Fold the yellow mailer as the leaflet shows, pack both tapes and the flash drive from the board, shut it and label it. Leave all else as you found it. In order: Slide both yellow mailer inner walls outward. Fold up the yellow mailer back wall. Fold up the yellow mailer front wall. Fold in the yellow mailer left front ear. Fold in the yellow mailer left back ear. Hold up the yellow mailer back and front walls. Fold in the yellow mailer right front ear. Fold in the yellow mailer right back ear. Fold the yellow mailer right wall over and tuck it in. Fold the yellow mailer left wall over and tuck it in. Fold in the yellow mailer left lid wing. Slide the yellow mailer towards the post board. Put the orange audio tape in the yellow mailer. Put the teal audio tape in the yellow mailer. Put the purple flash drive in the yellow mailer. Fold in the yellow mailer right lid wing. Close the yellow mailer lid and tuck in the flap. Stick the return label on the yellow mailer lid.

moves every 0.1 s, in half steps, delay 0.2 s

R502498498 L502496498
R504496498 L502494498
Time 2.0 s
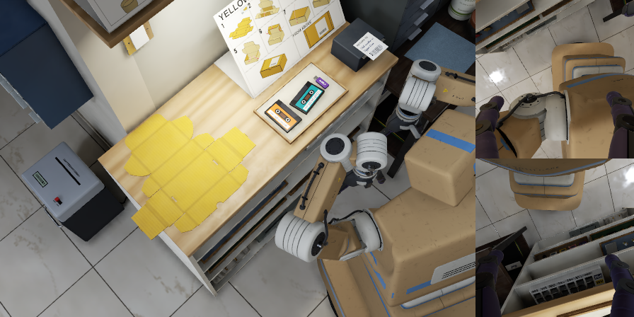C565 R584811401500600500405500467126t500426646i500574647e639773407 L552804363500600500594500533126t500575646i500426647e514765322

R504490498e498494500 L502490498e500492502
R504482498e500486498 L504482498e502482504
R502474498e498480498 L504474496e502474504
R502468498e498474496 L504466496e500468506
R504460498e500466496 L502458498e498460506
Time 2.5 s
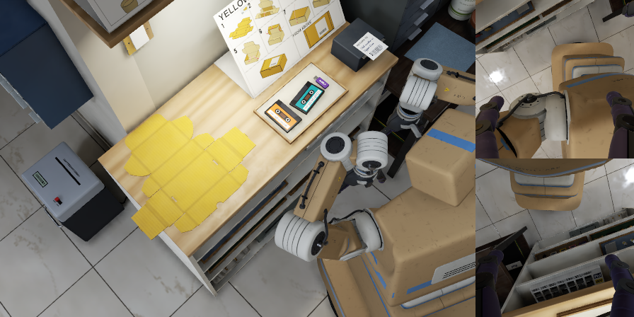C565 R584808401500600500405500467126t500426646i500574647e639770406 L552802362500600500595500533126t500575646i500426647e513762322

R504456498502500502500e500462494 L502454498e499456508
R504448500e500460494 L502448498502500502500e495456508
R502444500e500460494 L504442498e491460509
R502446498e500460494 L502444498e493460509
R502454498e498462494 L502452498e498456506
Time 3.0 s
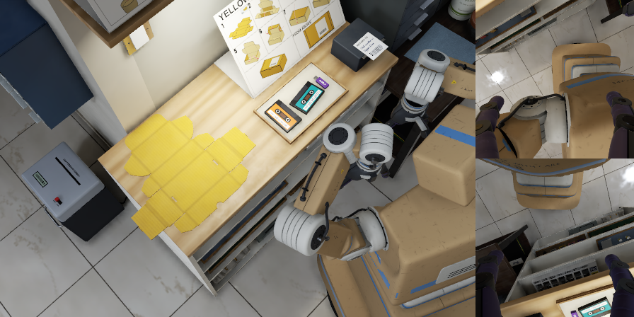C565 R584796401500600501406500467126t500426646i500574647e640760404 L552790362499600501595500533126t500575646i500426647e513751323

R502458500e498462496 L502456498e500456506
R504452498e500460494 L504452500e500456506
R504452496e499458492 L504454500e500456506
R506450494502500500500e501456490 L502454498e498456504
R505450492504500502500e501456490 L502456498e498456506
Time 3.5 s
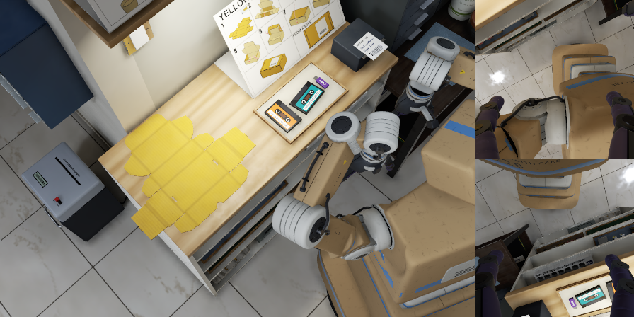C565 R584784401500600500406500467126t500426646i500574647e640749402 L552778362500600501595500533126t500575646i500426647e513740324

R505448490504500502500e501454488 L502454498e498458506
R507448489504500502500e501454488 L504454500e500456506
R507446487504500502500e503454488 L504452498e500458502
R507446489504500502500e503454488 L504452496e500458500
R505448490504500502500e501454488 L504452494502500500500e500458498
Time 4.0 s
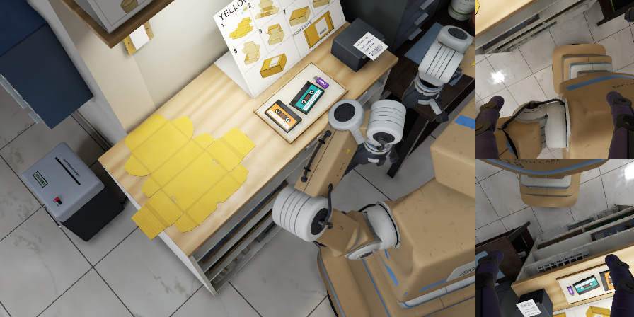C565 R585771398499600504406500467126t500426646i500574647e641736399 L552767362500600501594500533126t500575646i500426647e513729325

R505450490e501454490 L504454494e502456496
R505446490504500502500e501454488 L505448492504500502500e503454492
R507446489e501454490 L505448490e503454490
R507448489504500502500e501454492 L505452490502500502500e503454490
R505446492e501454490 L505450490502500502500e503454490
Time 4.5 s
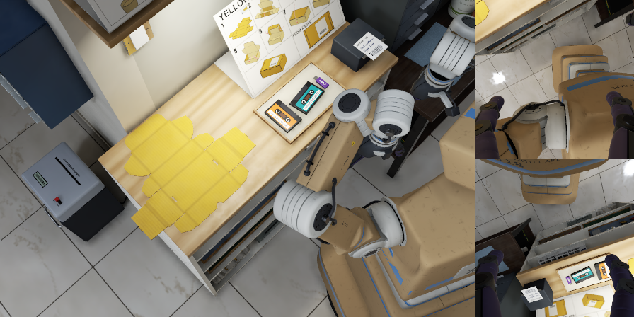C565 R586758396498600507406500467126t500426646i500574647e642724395 L553754361499600503594500533126t500575646i500426647e513717322

R505450492502500502500e501456492 L505450492504500502500e503456492
R505452492502500502500e499456492 L505452492e503456492
R505448492e501454492 L505450492e503454492
R505448492502500500500e501454490 L505450492502500502500e503456492
R505448492504500502500e501456490 L505450492504500502500e501458492
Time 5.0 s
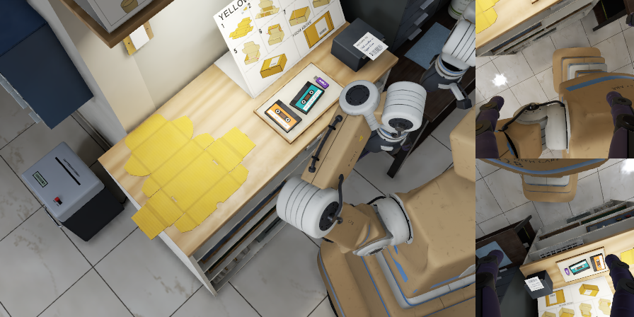C565 R586745394497600509406500467126t500426646i500574647e643711393 L553742359498600505595500533126t500575646i500426647e514705320

R505452492e499458492 L505452492e501458492
R506454494e500458494 L505454492502500500500e502458494
R506450494502500500500e500456494 L506450494e501456492
R506450494e500456494 L506452494502500502500e502456494
R505452492502500502500e500458494 L505454492e502458494
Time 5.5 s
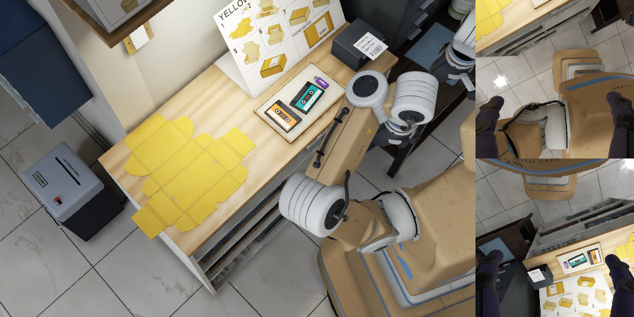C565 R587732393496599511405500467126t500426646i500574647e644699390 L554730357498600507595500533126t500575646i500426647e515694317

R506452494502500502500e500456494 L504454494502500502500e502458494
R506452494e500456494 L504452494502500500500e502456494
R506454494502500500500e500458494 L506452494502500500500e502456494
R506452496e500456494 L506452494e502456496
R506454496e500456496 L506456494502500502500e502454498
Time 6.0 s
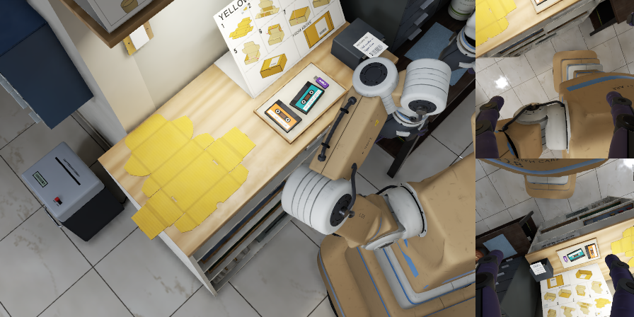C565 R587721391496599513405500467126t500426646i500574647e644688389 L554719356497600509594500533126t500575646i500426647e516683315

R504462496502500502500e500458498 L504464496e502456500
R504470496e498464498 L504470498e502462500
R504478496e498476498 L504478498e500476500
R504488498e498490500 L504486498e498490500
hold
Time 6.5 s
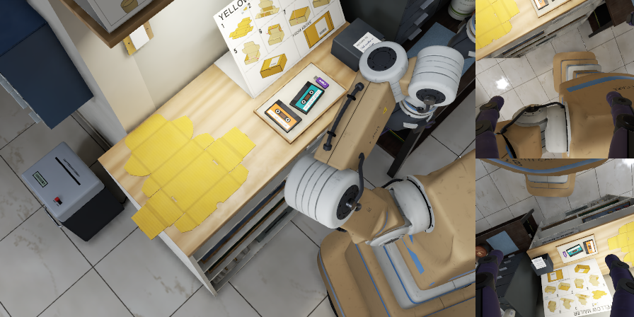C565 R587712391495599514405500467126t500426646i500574647e645678388 L555711355497599510594500533126t500575646i500426647e517673315

hold
hold
B500501501
B500506504
B500515509
B500524514
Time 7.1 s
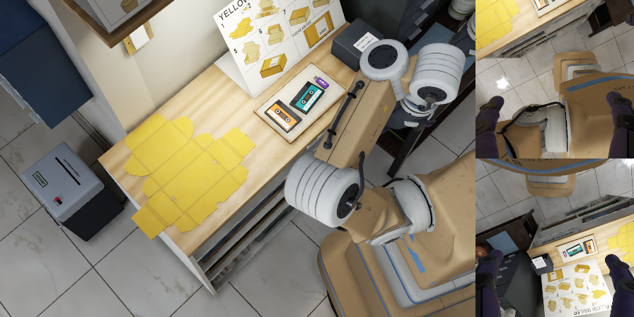C565 R587711391495599514406500467126t500426646i500574647e644678388 L554710355496599509594500533126t500575646i500426647e516673314

B501532520
B501540525
B500548529
B499554533
L500498494 B499559536
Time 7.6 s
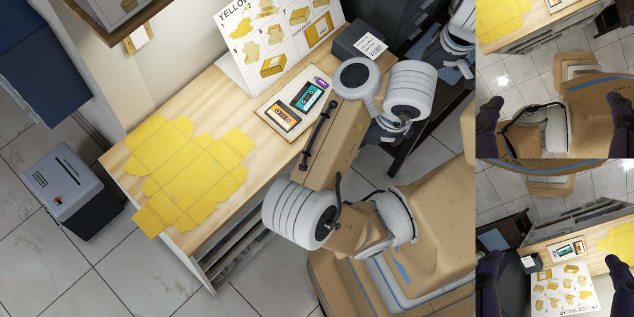C565 R569711384494599513408500461126t500426646i500574647e623678383 L539710346496599509592500539126t500575646i500426647e501673300

B500562538
B500566540
B499567541
B499567541
B500565540
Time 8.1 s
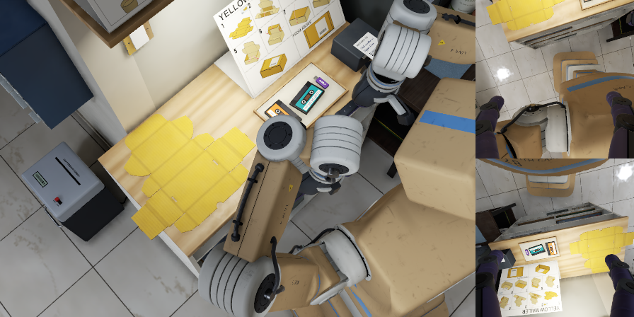C565 R534711365492599513414500449126t500426646i500574647e587678371 L509710323495599509586500551126t500575646i500426647e478673272

B500564539
B499561537
B499555534
B500548530
B500542526
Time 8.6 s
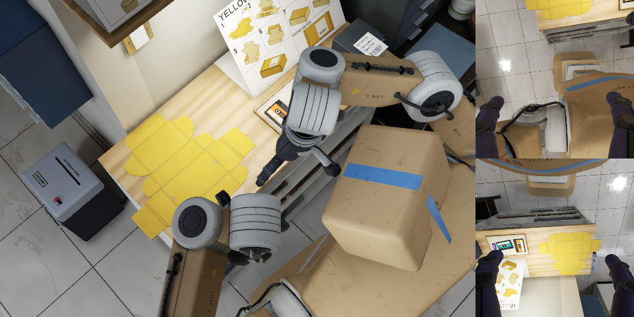C565 R501711340491599512422500438126t500426646i500574647e554677355 L482710296494599508578500563126t500575646i500426647e459673243

B500533520
B500525515
B500517510
hold
hold
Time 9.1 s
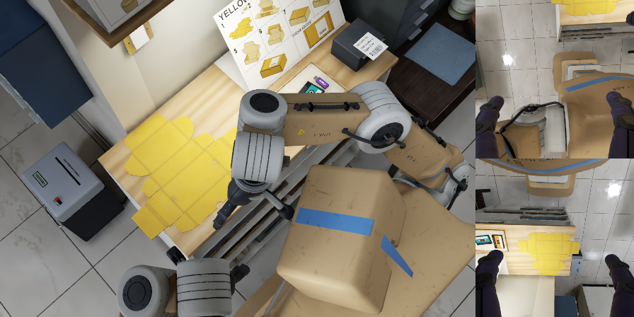C565 R484711325490599511427500432126t500426646i500574647e538677346 L469710279493599507573500568126t500575646i500426647e451672227

hold
hold
hold
hold
hold
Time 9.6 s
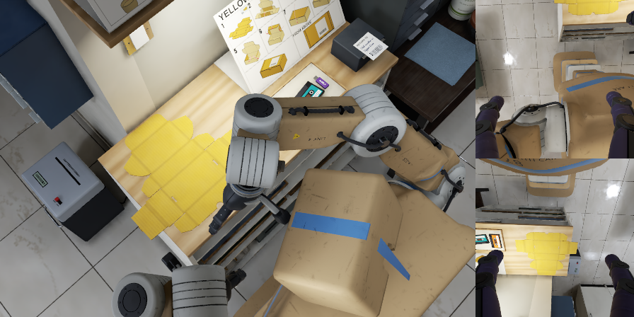C565 R484711325490599511427500431126t500426646i500574647e537678345 L469710278493599507573500569126t500575646i500426647e450673226

hold
hold
R504498500 L502496498500498500500
L500494496502494496500
L499492492505486490500
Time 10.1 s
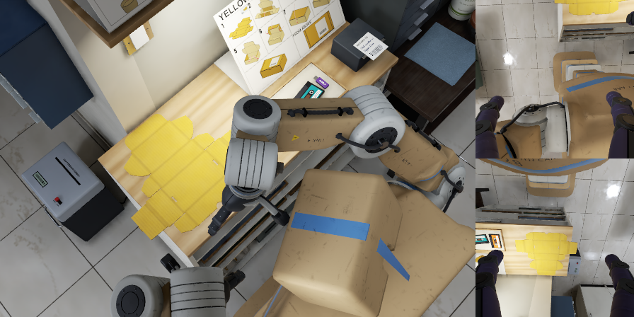C565 R484711324490599511427500431126t500426646i500574647e537678345 L469710278493599507573500569126t500575646i500426647e450673226

L497488488509478483500e494516468
L493484485510472477500e495522456
L491482483512466471500e490528449
L489478483515462463500e486538443
L483474483519458454500e481550437
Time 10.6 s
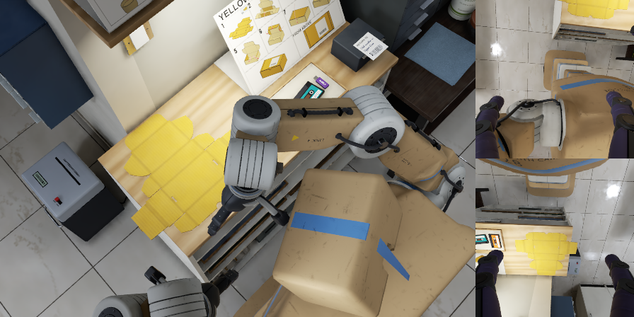C565 R483711324490599511427500431126t500426646i500574647e537678345 L467708276505599513558486580126t500575646i500426647e448677217

L477470482522456446500e477560434
L469466484523456438500e473570436
L459462487527456430500e467582438
L447462492526460424500e462594449
L434466497526464418500e457602459
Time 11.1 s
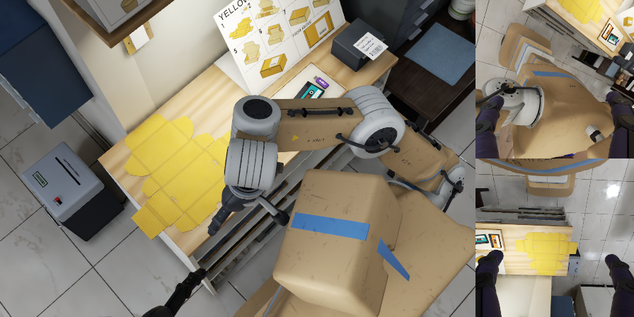C565 R483711324490599511427500431126t500426646i500574647e537677345 L461700272540583539509453588126t500575646i500426647e442694200

L420472506523470412500e452608474
L407480519519476406500e445614490
L400494536511484407500e441610513
L398510560503490410500e438604533
L404526588495496410500
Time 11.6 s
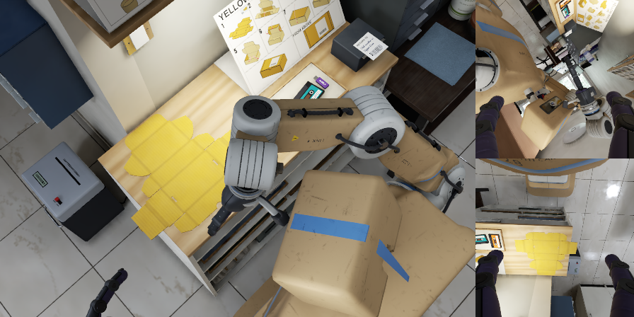C565 R483711324490599511427500431126t500426646i500574647e537677345 L441692274570526567447456572126t500575646i500426647e429721196

L422544614484502419500e435582573
L445560641472506426500e439566589
L474572662463508439500e445544598
L491592677456504451500e455528600
L501616674449496468500e465510595
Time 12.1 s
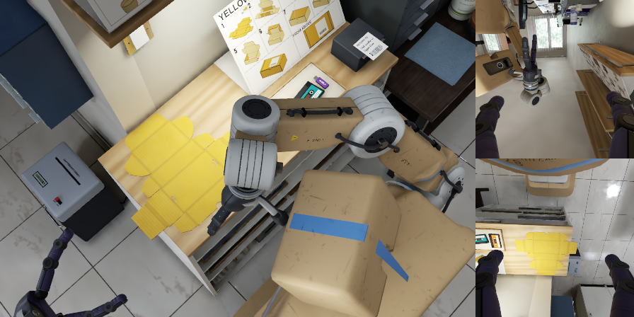C565 R483711324490599511427500431126t500426646i500574647e538677345 L420702302572481566435513575126t500575646i500426647e413741216

L505646668443488484500
L511664644440484503500
L515678619437484517500
L515678585438486527500
L510670551440490535500
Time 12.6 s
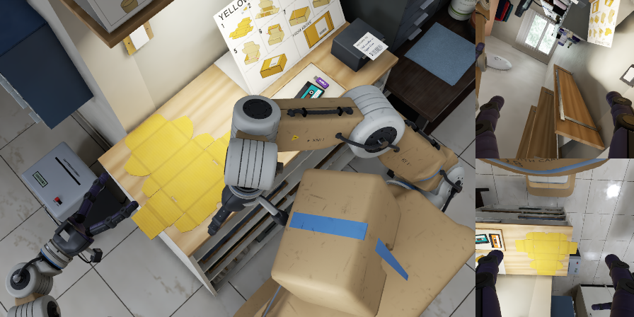C565 R483711324490599511427500431126t500426646i500574647e538677345 L420738344567501575438556555126t500575646i500426647e406741240

L502652522445494538500
L492632501449496540500
L483612487453498540500
L478586478461500535500
L476568474466502533500
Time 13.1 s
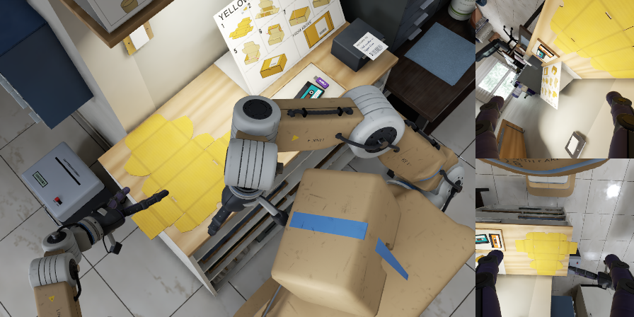C565 R483711324490599511427500431126t500426646i500574647e537678345 L420780353554554565419553524126t500574646i500426647e406734255

L478546478474500526500
L485528483483500517500
L493512488491500511500
hold
L504498500
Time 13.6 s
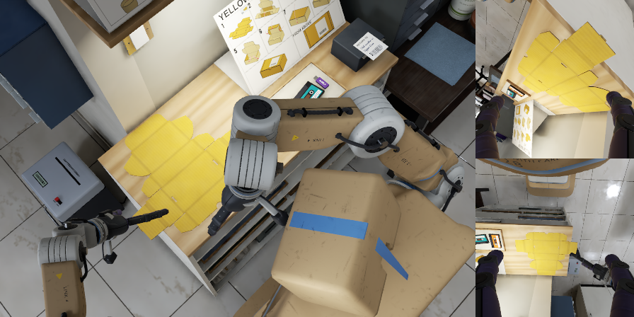C565 R483711324490599511427500431126t500426646i500574647e537678345 L413796347540577549409539513126t500574646i500426647e407730261

hold
hold
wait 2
L506494500
L506494498
L506494498
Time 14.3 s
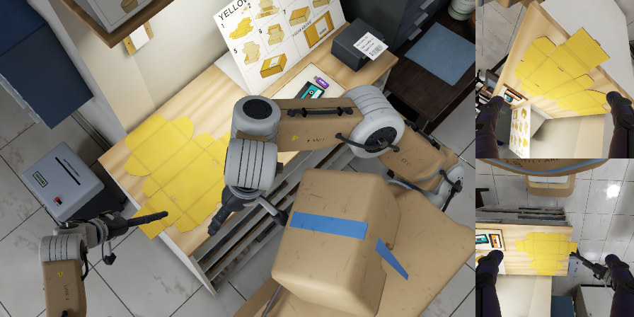C565 R483711324490599511427500431126t500426646i500574647e537678345 L413796347539578548408538513126t500574646i500426647e407730261

hold
hold
hold
R504498500498504500500
R506500498490514497500
R506500498477532494500
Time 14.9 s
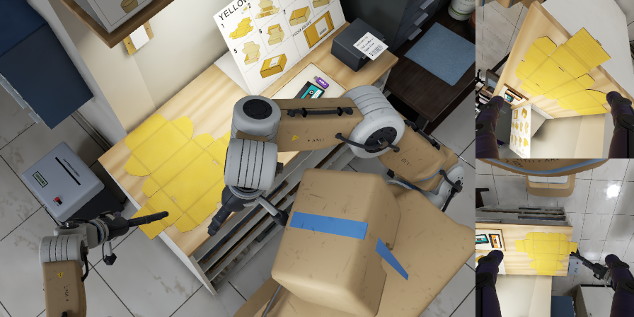C565 R483711324490599511427500431126t500426646i500574647e537678345 L414795347539578549408538513126t500574646i500426647e407730260

R502500498465554491500
R496500496453576486500
R486496499444594478500e499510562
R471492508435612467500e500516576
R450492524431626459500
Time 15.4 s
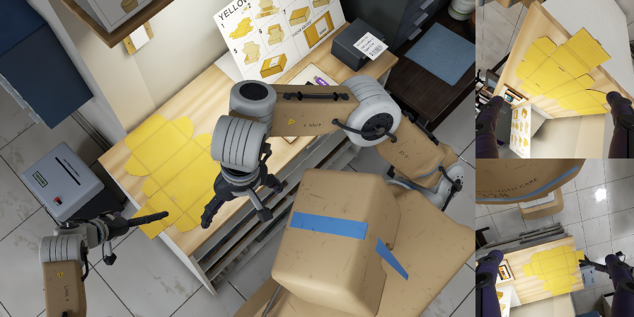C565 R483712322498599485404494472126t500426646i500574647e537679355 L414795347539578549408538513126t500574646i500426647e407730261

R429496547426644447500
R412510579427654435500
R403534616426660423500
R405566650427664415500
R425604674433658409500
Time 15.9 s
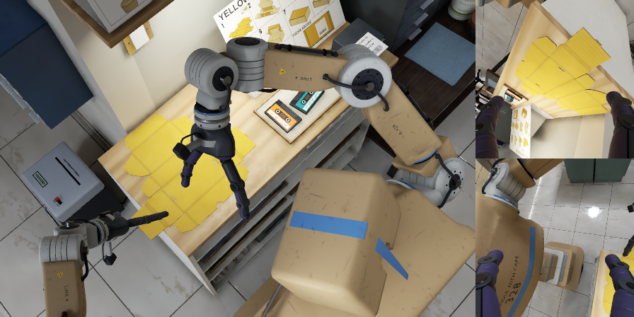C565 R465712333486574434447551568126t500426646i500574647e538688379 L414795347539578549408538513126t500574646i500426647e407730260

R452642692438658402500e529568586
R489674697444650402500
R534692684455638405500
R571696665463628409500
R601684635474610416500e529560544
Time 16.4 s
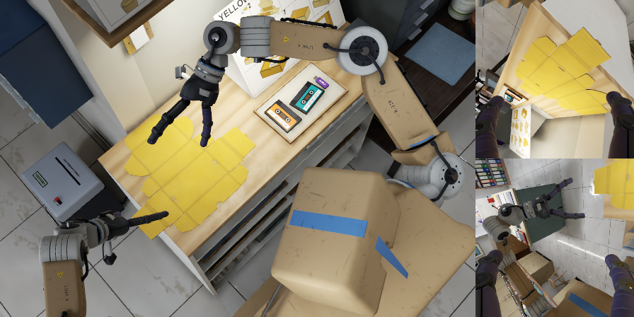C565 R450746379451565442577563505126t500426646i500574647e547705400 L414795347539578549408538513126t500574646i500426647e407730260

R616664607480596425500e527556536
R614632578487576437500e520546525
R600600553494558448500e511534515
R575566532497538462500
R543534515500522478500
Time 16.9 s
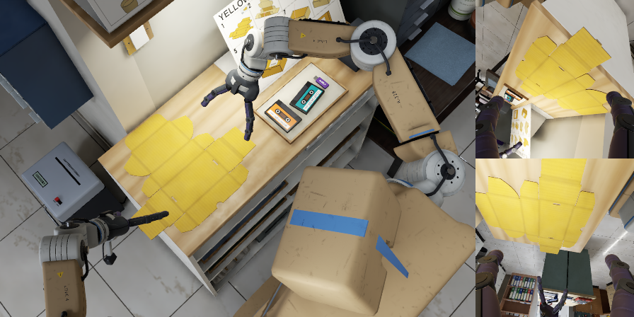C565 R476789410462586467567501426126t500426646i500574647e556718410 L414795347539578548408538513126t500574646i500426647e407730260

R520512504
hold
hold
hold
hold
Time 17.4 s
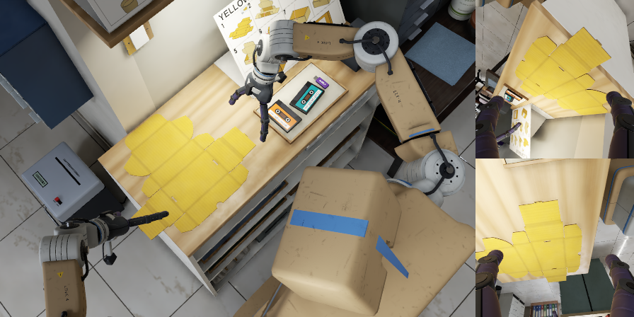C565 R484796413469591471556493417126t500426646i500574647e556719411 L414795347539578548408538513126t500574646i500426647e407730260

hold
R504496496
R504494496
hold
hold
hold
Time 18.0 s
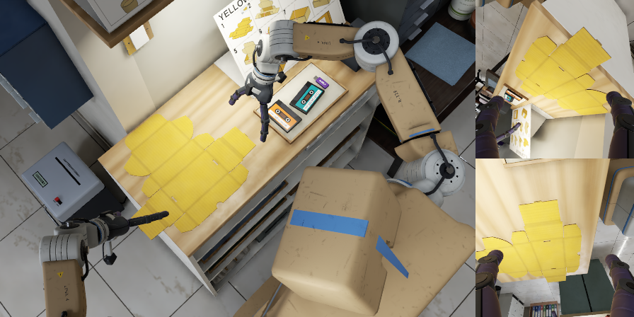C565 R484795413469591471556493418126t500426646i500574647e557719411 L414795347539578548408538513126t500574646i500426647e407730260

R495512490500498502500 L503508516t500488500i500512500
R491528483500494502500 L503518534
R489536481502494502500 L503524542t500489500i500511500
R487536481502494502500 L503522542t500493499i500510499
R487536483502494504500 L503524540t500494500i500511500
R489538487502492504500 L501528538t500494500i500511500
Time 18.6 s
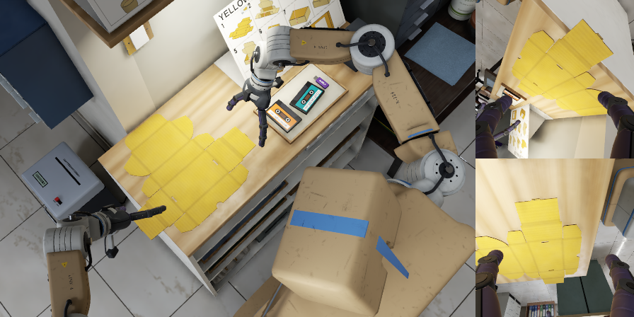C565 R481801411470591471559494419126t500426646i500574647e554723411 L414800354540578548408538513107t500562646i500438647e409732269

R492538495502494504500 L498530532t500494500i500512500
R492540501502494502500 L496534528t500493500i500512500
R492542505502494502500 L496536524500500502500t500493500i500512500
R494542506502494502500 L493542519t500492500i500512500
R495540508502494504500 L491542515t500492500i500505500
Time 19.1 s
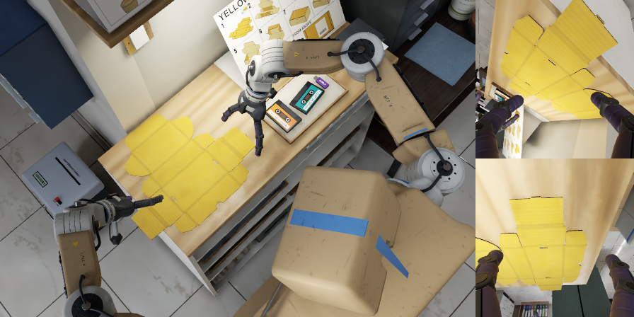C565 R478812409470591470564496423126t500426646i500574647e549730410 L413808363540578548409538513080t500552646i500456647e413737281

R495540510504494504500 L491544511t500492500i500505500
R495542512504494504500 L491544511500498500500t500492500i500504500
R495538510502496502500 L493540511t500491500
R498522504 L496524504t500497500i500506499
R500506500 L502508500500500502500t500490498i500517496
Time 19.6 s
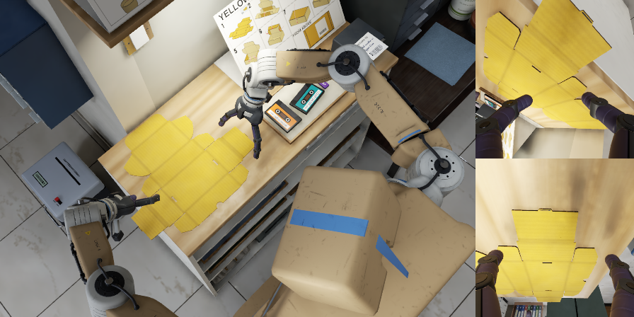C565 R476823412469590470568499427126t500426646i500574647e544737407 L410820367540578548409538513058t500540646i500465647e421746292

Lt500497499i500504499
Lt500490498i500509498
Lt500501501i500491502
hold
L505496492
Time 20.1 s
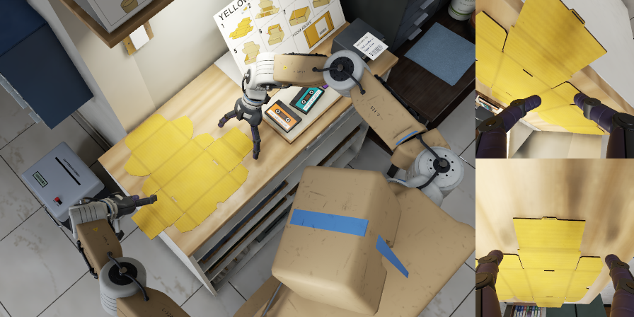C565 R475825413469590470568499427126t500426646i500574647e544738407 L409822368539579548408538513038t500530645i500476645e422747293

L505496490
hold
hold
hold
R502514494 L503514492
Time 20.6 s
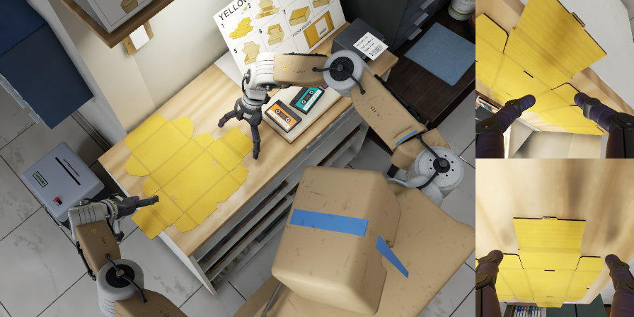C565 R475825413469590470568500427126t500426646i500574647e544738407 L409823367539579548408538513049t500533646i500467647e421747292

R501530490 L501528490
R501524490 L501522490
L504506494
hold
hold
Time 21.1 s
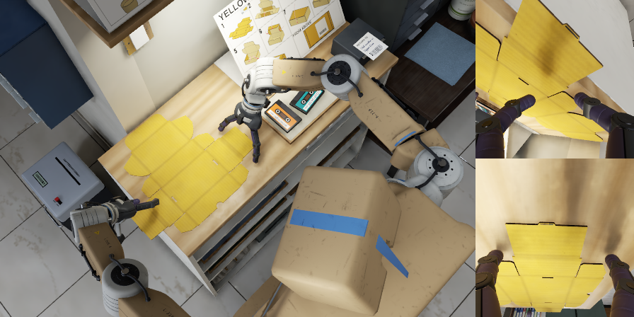C565 R475830412469590470568499427126t500426646i500574647e543741406 L408827367539579548408538513049t500533646i500467647e423750293

R504498498
R502502498 L506500496
R502506498 L506502496
R504510496 L506502496
R504510496 L504502494
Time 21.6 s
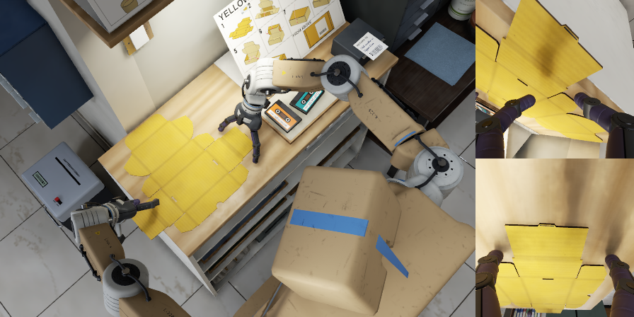C565 R475831412469590470568499427126t500426646i500574647e542742406 L409828367539579548408538513049t500533646i500467647e423751293

R504510498 L504502494
R504496498 L506494496
Lt500501500
hold
hold
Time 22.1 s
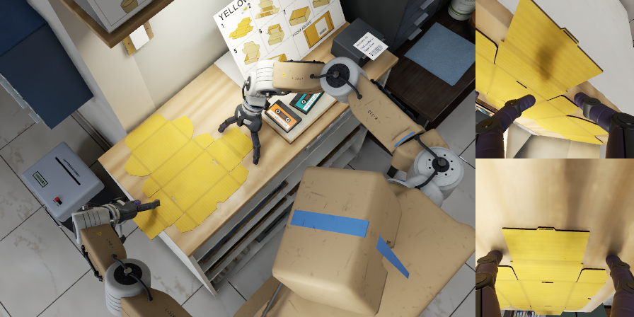C565 R475832412469590471568500427126t500425646i500574646e542742406 L409828367539579548408538513049t500533646i500467647e423751293

L504494494
hold
L504496494
R507498491 L507500489
R515500483502500500500 L517504481
R530500468 L531504466
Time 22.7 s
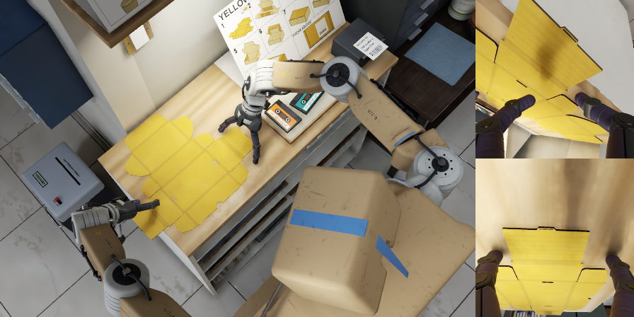C565 R475832412469590471568500427126t500425646i500574646e543742406 L408828366539579548408538513049t500534646i500467647e423751292

R543500455 L544502450
R548498448 L552500444
R550498446 L554500444
R550498446 L554500444t500502501
R548500448 L552500444
